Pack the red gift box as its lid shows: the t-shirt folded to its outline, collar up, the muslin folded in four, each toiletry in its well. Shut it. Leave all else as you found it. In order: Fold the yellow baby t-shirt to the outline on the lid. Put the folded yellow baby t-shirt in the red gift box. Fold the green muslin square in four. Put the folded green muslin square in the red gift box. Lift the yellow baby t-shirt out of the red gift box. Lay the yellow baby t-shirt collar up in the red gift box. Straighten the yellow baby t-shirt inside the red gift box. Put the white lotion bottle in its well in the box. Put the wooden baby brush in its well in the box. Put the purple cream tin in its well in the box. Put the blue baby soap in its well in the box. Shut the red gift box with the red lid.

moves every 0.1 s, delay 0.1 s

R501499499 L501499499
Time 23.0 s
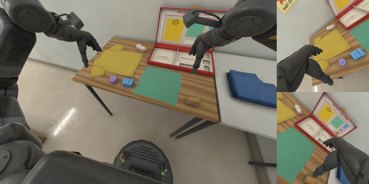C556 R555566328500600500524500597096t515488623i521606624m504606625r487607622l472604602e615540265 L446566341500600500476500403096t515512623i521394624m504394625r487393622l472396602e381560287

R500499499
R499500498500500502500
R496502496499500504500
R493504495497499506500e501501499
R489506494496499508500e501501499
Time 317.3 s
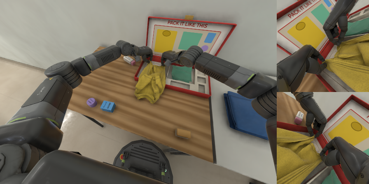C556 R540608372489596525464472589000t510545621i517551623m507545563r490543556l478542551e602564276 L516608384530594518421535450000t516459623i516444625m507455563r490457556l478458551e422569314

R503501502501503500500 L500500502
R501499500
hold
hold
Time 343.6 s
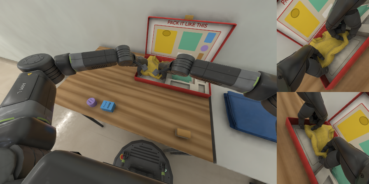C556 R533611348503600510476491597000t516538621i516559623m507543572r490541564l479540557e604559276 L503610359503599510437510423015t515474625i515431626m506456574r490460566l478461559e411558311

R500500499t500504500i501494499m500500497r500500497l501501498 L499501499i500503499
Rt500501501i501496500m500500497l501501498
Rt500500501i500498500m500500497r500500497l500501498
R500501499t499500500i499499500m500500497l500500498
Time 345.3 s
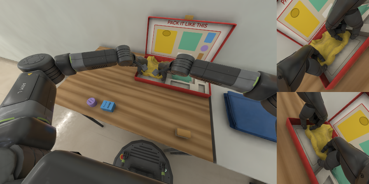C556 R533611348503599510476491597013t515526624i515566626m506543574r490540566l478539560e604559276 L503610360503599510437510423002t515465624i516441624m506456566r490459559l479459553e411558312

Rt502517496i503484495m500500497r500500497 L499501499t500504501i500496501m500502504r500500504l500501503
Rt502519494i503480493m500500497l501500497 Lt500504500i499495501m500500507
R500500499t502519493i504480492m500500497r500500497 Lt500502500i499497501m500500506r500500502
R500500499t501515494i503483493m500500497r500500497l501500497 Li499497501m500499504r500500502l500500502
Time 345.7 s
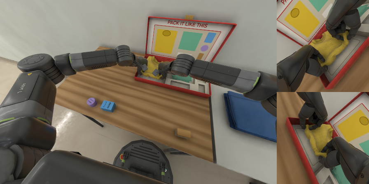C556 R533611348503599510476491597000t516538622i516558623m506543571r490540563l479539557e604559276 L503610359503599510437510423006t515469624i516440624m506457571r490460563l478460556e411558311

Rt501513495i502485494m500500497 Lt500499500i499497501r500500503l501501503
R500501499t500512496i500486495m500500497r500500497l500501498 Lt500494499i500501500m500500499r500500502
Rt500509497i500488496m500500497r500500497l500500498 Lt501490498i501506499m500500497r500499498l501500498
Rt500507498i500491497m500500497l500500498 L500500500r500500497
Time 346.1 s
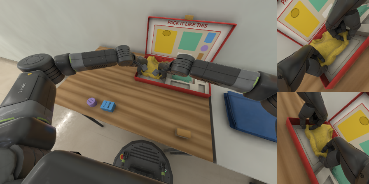C556 R533611348503600510476491597000t516538622i517557624m506543567r490540560l479540554e604559276 L503610359503599510437510423003t515467624i516440624m507457573r490460566l479461559e411558311

Rm500500497r500501497l500501498 Lt501488496i502511496m500500497
Rt500506499i501492498 L499501499t501490497m500500497r500500497l500500498
Rt501512496i502487495m500501498l500501499 Lt501487496i502513495m500500497l500500498
Rt501517494i503483493r499501499l500501499 Lt501486495i502515495m500500497r500500497l500499498
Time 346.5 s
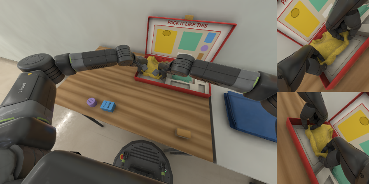C556 R533611348503600510476491597000t516537623i516557624m506544564r490541557l479541552e604559276 L503610359503599510437510423000t516461623i516443624m507456569r490460562l479461555e411558311

Rt502523490i504477489m500501499 Lt502478490i504522490m500500497r500500497l501499498
Rt503524489i505475488r499502499 Lt502477490i504524489m500500497l500499498
Rt503524489 Lt503475489i505525488m500500497r499499497l500499498
Ri504474487 Lt503475488i505526487m500500497
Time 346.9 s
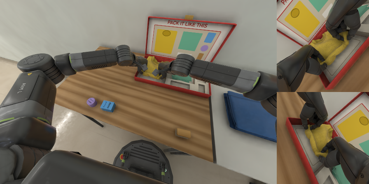C556 R533611348503599510476491597000t516539622i517557624m506545563r490542556l478542551e604559276 L503610360503599510437510423000t516460623i517443624m507456566r491459558l479460553e411558311

Lt502475488m500499498l500499499
Rt503525489 Li505527487r500499499l500499499
Lm500499499
R501501499500500499500 Lr500498499
Ri505473487 Lt503474487
Li505527486
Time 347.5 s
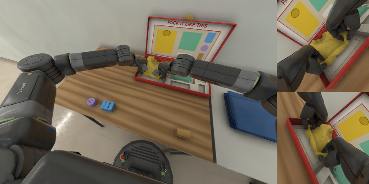C556 R533611348503599510476491597000t516539623i516557624m506545563r490543556l478542551e604559276 L503610359503599510437510423000t516460623i516443625m507455563r490458556l478458551e411558311

hold
hold
R500500500499499500500t503526488 L500500498499502501500
R500498500497498501500 L500498498497504501500
R500496500496497501500 L501497498496505501500
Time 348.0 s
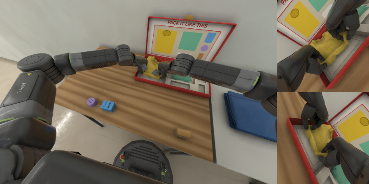C556 R533611348503600509475492597000t516539623i516557624m506545563r490543556l478542551e604559276 L503610359503600509435509424000t516460623i517443625m507455563r490457556l478458551e411558311

R499495499496496501500 L501497497496505502500
R496496498495496502500i506472486 L501497495496507502500
R494496497494495502500 L501497493494508502500
R492496496494495502500 L502497493493508502500
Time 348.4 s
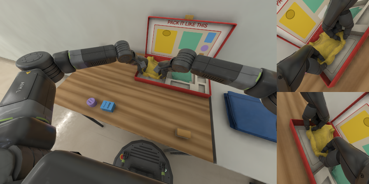C557 R532610348501600502470498595000t516539623i516557625m506545563r490543556l478542551e603557276 L503609358501600503429503430000t516460623i517443625m507455563r490457556l478458551e411557311

R492497496494495503500 L502498493493508503500
R493499495494496504500 L502499493493508502500
R494499496495496504500 L502500492493507500500
R493499495495497504500 L502500492493506499500
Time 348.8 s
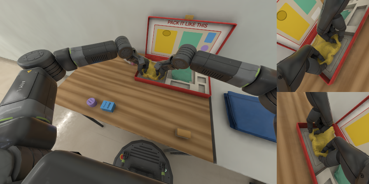C557 R529609346496600493464505593000t516538623i516557625m506545563r490543556l478542551e602557277 L504609355498600492422494438000t517460623i517443624m507455563r490457556l478458551e413556312

R494500496495497504500 L502500493494505499500
R496500497497498503500 L501500495
R499500498 L501500497499501500500
hold
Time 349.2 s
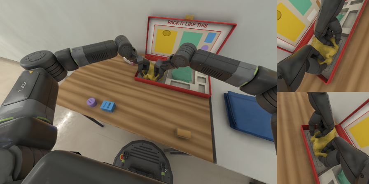C557 R526609345492599488460508591000t516538623i516557625m506545563r490543556l478542551e601558278 L504609353499599486418491443000t517460623i517443624m507455563r490457556l478458551e414557313

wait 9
Lt502474488i505527487
R501499500t501519492i504480491m500500502r500499502l500500501 L500499500t501481492i503520491m500500502r500501502l500501501
R501498500t499504499i501494498m500499507r500499504l501497503 Lt499497498i500505498m500501507r500501504l501501503
R500497500t499495501i500504501r501497507l501498505 L500497499t498505501i499497501m499500507r500504507l501503506
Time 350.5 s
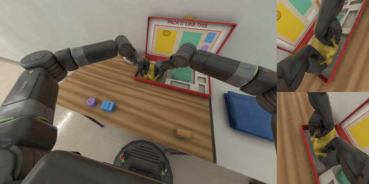C556 R527609345492599488460508591000t516538623i516557625m507544564r490542557l478541552e601558278 L505609353498599486418491443000t517461623i518444625m507455564r490457557l478459551e414557313

R500496499t499490501i499508501m500499509r500498508l500499504 L500496499t497511501i496491501m499501508r500502508l501502507
R501494498t499494501i499506501r500499505l500500503 L500494499t498508501i498493501m500500506
R501491498t499492500i499507500r500500502 L500491500t499509500i498490500m500501504
R501488499t500497500i500503500r500500501l501500502 L500487499t500504500m500500502l500500501
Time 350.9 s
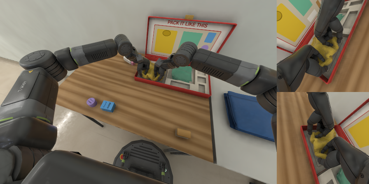C557 R527608345492599488460508591009t515530624i515563626m507543573r490540565l478539557e601558278 L504608353498599486418491443008t515470624i515437626m506456573r490460565l479461559e414556313

R501484499r500500501e500490500 L499483500t500501500i500497500e500491500
R503480498l500500502e501488500 L498481500i500501500e500489500
R506478497t500501500e504488498 L494479501
R509478496t500499500i500501500 L491478502t500501500i500501500
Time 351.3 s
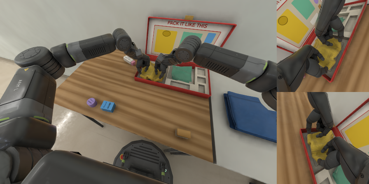C556 R527601345492599488460508591012t515527624i515566626m507543574r490540566l478539559e602554277 L504601353498599486418491443012t515472624i515433625m506456574r490460566l479461559e414553313

R514477494 L486476504
R519477492t500498500i500502500 L481477506t500502500i500499500
R524479491 L477479507
R528482490t500498500i499502500 L473481509t500502500i500498500
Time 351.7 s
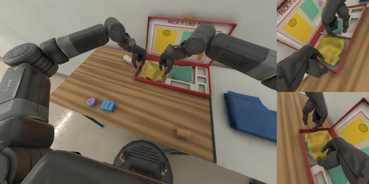C557 R534592342492599488460508591014t515526624i516567626m507543574r490540566l478539559e606550274 L497592355499599486418491443014t515474624i515433625m506456574r490460566l479461559e410550311

R531485488t500499500 L470485510
R531489488 L470489510e488496493
R521493492 L480493506
L492497502
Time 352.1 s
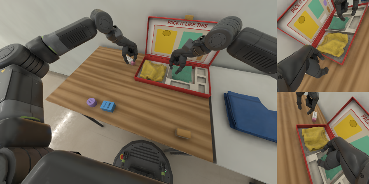C556 R546587338492599488460508591016t515525624i515568626m507543574r490540566l478539559e614549267 L485587360499599486418491443016t514475624i515431625m506456575r490460566l479461559e404548308

hold
hold
R500499499
Lt500501500i500498500
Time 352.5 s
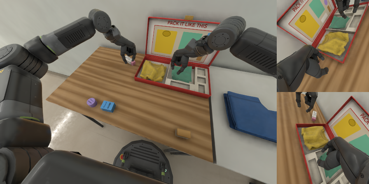C556 R547587338492599488460508591016t515525624i515568626m507543574r490540566l478539559e615549266 L485587360498599486418491443016t514475624i515431625m506456575r490460566l479461559e404548307

Lt500509502i500489502m499499509
Lt500522502i503478502m498486535
Lt501530500i507470499m498464547
Lt501527497i504476497m499443539
Lt501517496i506484497m502456517
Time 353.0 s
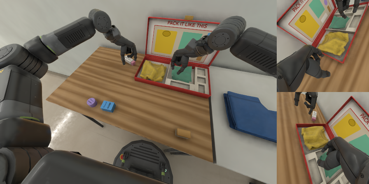C556 R547587338492599488460508591016t515525624i515568626m507543574r490540566l478539559e615549266 L485587360498599486418491443052t515495627i518410627m505445608r490460566l479461559e403548307

Lm502474502
Lm502488499
hold
hold
